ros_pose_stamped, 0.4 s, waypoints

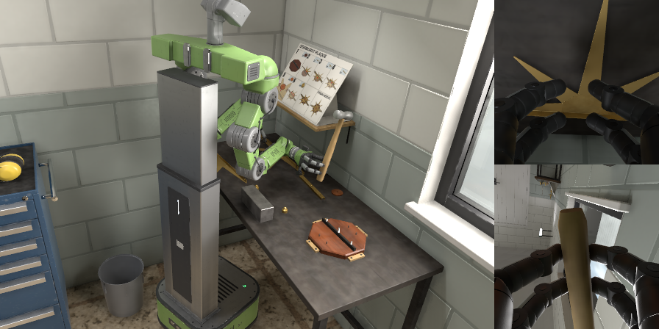R 300 -396 1021, -18 -98 0, 96 -17 -20, 17, tips 19 -16 146, 18 16 145, -18 19 146, -18 -14 146. L 439 73 936, 32 -12 -94, 35 94 0, 20, tips 18 18 147, 18 -18 146, -18 -18 146, -18 18 146. Base. Camera -1087 -1141 1864, 67 57 -48, 66 -75 5
right_pose: {position: {x: 0.2999, y: -0.3963, z: 1.0209}, orientation: {x: 0.495, y: 0.505, z: -0.585, w: 0.397}}
right_gripper: {position: 0.0168}
right_thumb: {thumb_x: 0.0189, thumb_y: -0.0164, thumb_z: 0.1458}
right_index: {index_x: 0.0184, index_y: 0.0164, index_z: 0.1454}
right_middle: {middle_x: -0.0184, middle_y: 0.0191, middle_z: 0.1460}
right_ring: {ring_x: -0.0184, ring_y: -0.0138, ring_z: 0.1457}
left_pose: {position: {x: 0.4391, y: 0.0733, z: 0.9361}, orientation: {x: 0.174, y: 0.969, z: -0.029, w: 0.172}}
left_gripper: {position: 0.0197}
left_thumb: {thumb_x: 0.0184, thumb_y: 0.0178, thumb_z: 0.1465}
left_index: {index_x: 0.0184, index_y: -0.0179, index_z: 0.1463}
left_middle: {middle_x: -0.0184, middle_y: -0.0179, middle_z: 0.1463}
left_ring: {ring_x: -0.0184, ring_y: 0.0180, ring_z: 0.1463}
base: {forward: 0.0000, left: 0.0000, turn_left: 0.000}

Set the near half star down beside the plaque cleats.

right_pose: {position: {x: 0.2984, y: -0.3970, z: 1.0224}, orientation: {x: 0.498, y: 0.502, z: -0.582, w: 0.401}}
right_gripper: {position: 0.0018}
right_thumb: {thumb_x: 0.0194, thumb_y: 0.0177, thumb_z: 0.1258}
right_index: {index_x: 0.0164, index_y: -0.0286, index_z: 0.1137}
right_middle: {middle_x: -0.0194, middle_y: -0.0309, middle_z: 0.1080}
right_ring: {ring_x: -0.0204, ring_y: 0.0262, ring_z: 0.1192}
left_pose: {position: {x: 0.4379, y: 0.0728, z: 0.9369}, orientation: {x: 0.174, y: 0.969, z: -0.028, w: 0.173}}
left_gripper: {position: 0.0201}
left_thumb: {thumb_x: 0.0184, thumb_y: 0.0180, thumb_z: 0.1466}
left_index: {index_x: 0.0184, index_y: -0.0182, index_z: 0.1464}
left_middle: {middle_x: -0.0184, middle_y: -0.0182, middle_z: 0.1464}
left_ring: {ring_x: -0.0184, ring_y: 0.0183, ring_z: 0.1464}
base: {forward: 0.0298, left: 0.0156, turn_left: -0.052}
